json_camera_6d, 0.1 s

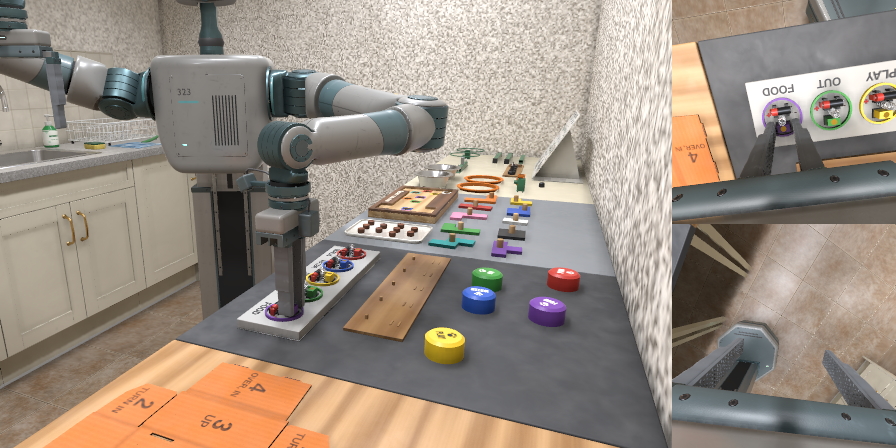R -601 -196 958, 0 96 27, -100 0 0, 128. L -73 131 820, 0 96 27, 39 -25 89, 28. Base. Camera 387, 0 -96 -27
{"right": {"position": [-0.601, -0.196, 0.958], "rotation": [-0.001, 0.275, -0.962, -1.000, 0.004, 0.002], "gripper": 0.128}, "left": {"position": [-0.073, 0.131, 0.820], "rotation": [-0.922, -0.101, 0.373, 0.387, -0.251, 0.887], "gripper": 0.028}, "base": [0.000, 0.000, 0.000]}

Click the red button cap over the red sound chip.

{"right": {"position": [-0.601, -0.195, 0.958], "rotation": [-0.001, 0.274, -0.962, -1.000, 0.004, 0.002], "gripper": 0.128}, "left": {"position": [-0.072, 0.117, 0.816], "rotation": [-0.919, -0.103, 0.381, 0.395, -0.251, 0.884], "gripper": 0.028}, "base": [0.000, 0.000, 0.000]}
